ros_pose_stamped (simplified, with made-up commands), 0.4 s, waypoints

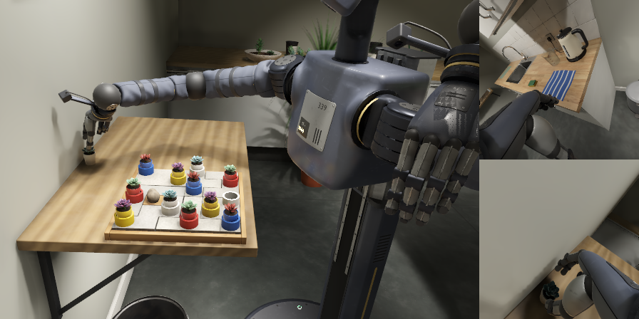R 623 -463 937, 25 -8 -97, 1 -100 9, 54, tips 15 12 125, 24 81 125, 7 82 126, -10 40 66, -21 39 60. L 230 399 1190, 0 0 -100, -87 -50 0, 96, tips 15 12 123, 21 -106 124, 4 -106 125, -13 -107 122, -28 -104 102. Camera 591 691 1410, -35 -83 -43, -93 36 6
right_pose: {position: {x: 0.6234, y: -0.4633, z: 0.9372}, orientation: {x: 0.991, y: 0.009, z: 0.124, w: 0.044}}
right_gripper: {position: 0.0539}
right_thumb: {thumb_x: 0.0152, thumb_y: 0.0123, thumb_z: 0.1245}
right_index: {index_x: 0.0240, index_y: 0.0808, index_z: 0.1252}
right_middle: {middle_x: 0.0065, middle_y: 0.0816, middle_z: 0.1255}
right_ring: {ring_x: -0.0096, ring_y: 0.0403, ring_z: 0.0656}
right_little: {little_x: -0.0214, little_y: 0.0393, little_z: 0.0596}
left_pose: {position: {x: 0.2302, y: 0.3986, z: 1.1904}, orientation: {x: 0.866, y: -0.500, z: 0.000, w: 0.001}}
left_gripper: {position: 0.0960}
left_thumb: {thumb_x: 0.0151, thumb_y: 0.0120, thumb_z: 0.1231}
left_index: {index_x: 0.0211, index_y: -0.1057, index_z: 0.1242}
left_middle: {middle_x: 0.0040, middle_y: -0.1062, middle_z: 0.1253}
left_ring: {ring_x: -0.0125, ring_y: -0.1069, ring_z: 0.1215}
left_little: {little_x: -0.0281, little_y: -0.1044, little_z: 0.1022}

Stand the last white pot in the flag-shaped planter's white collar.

right_pose: {position: {x: 0.6234, y: -0.4634, z: 0.9121}, orientation: {x: 0.991, y: 0.009, z: 0.124, w: 0.044}}
right_gripper: {position: 0.0440}
right_thumb: {thumb_x: 0.0152, thumb_y: 0.0173, thumb_z: 0.1245}
right_index: {index_x: 0.0240, index_y: 0.0758, index_z: 0.1252}
right_middle: {middle_x: 0.0065, middle_y: 0.0766, middle_z: 0.1255}
right_ring: {ring_x: -0.0097, ring_y: 0.0402, ring_z: 0.0655}
right_little: {little_x: -0.0210, little_y: 0.0392, little_z: 0.0591}
left_pose: {position: {x: 0.2303, y: 0.3985, z: 1.1903}, orientation: {x: 0.865, y: -0.501, z: 0.000, w: 0.001}}
